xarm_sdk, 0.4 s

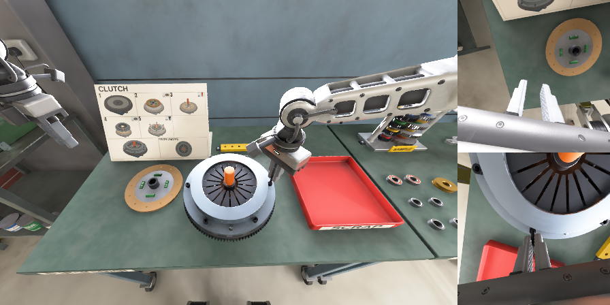R 382 -129 137, 0 0 -100, 81 59 0, 5. L 419 419 233, 0 0 -100, -34 -94 0, 24. Base. Head 0 45. Camera 122 0 490, 71 0 -71, 0 -100 0
right.set_servo_cartesian([382.3, -128.6, 136.7, -179.8, -0.1, 126.0])
right.set_gripper_position(41)
left.set_servo_cartesian([419.4, 419.0, 232.6, 179.8, 0.2, -20.1])
left.set_gripper_position(183)
base.move(0.0, 0.0, 0.0)
head.move(0.1, 45.0)

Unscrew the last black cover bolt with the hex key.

right.set_servo_cartesian([384.1, -122.4, 136.8, -179.8, -0.4, 180.0])
right.set_gripper_position(3)
left.set_servo_cartesian([419.1, 419.3, 232.6, 179.8, 0.2, -20.0])
base.move(0.0, 0.1, 0.0)
